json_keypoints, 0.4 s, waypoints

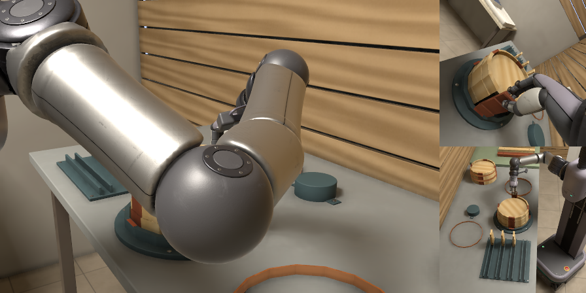R 291 -315 133, 8 9 -99, 70 70 12, 4, tips 13 30 104, 20 47 106, 5 47 105, -8 36 47. Base. Camera -383 -457 380, 93 21 -29, 22 -98 0
{"arm": {"points": [280.5, -325.2, 251.7, 282.1, -323.2, 131.1, 299.3, -306.2, 134.0], "thumb": [12.8, 30.0, 104.1], "index": [20.4, 46.6, 105.7], "middle": [5.1, 47.2, 104.9], "ring": [-8.3, 35.8, 46.7]}, "base": [0.0, 0.0, 0.000]}

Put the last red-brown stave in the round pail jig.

{"arm": {"points": [284.6, -317.3, 249.3, 287.8, -313.6, 129.0, 302.2, -299.9, 131.5], "thumb": [13.7, 41.3, 100.6], "index": [18.5, 39.7, 102.8], "middle": [5.2, 42.2, 102.2], "ring": [-8.3, 35.9, 46.6]}, "base": [0.1, 0.1, 0.000]}
